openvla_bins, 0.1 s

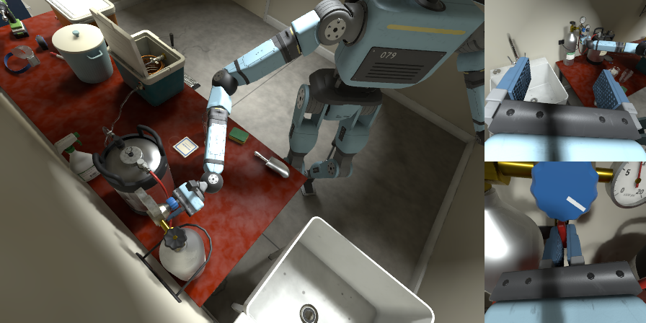R -229 164 730, -73 55 -41, -62 -78 7, 9. L 697 -78 607, -93 29 -21, -36 -76 54, 94. Camera 1075, 12 -50 -86

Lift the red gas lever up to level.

127 127 127 139 120 135 0 128 128 128 128 128 128 255
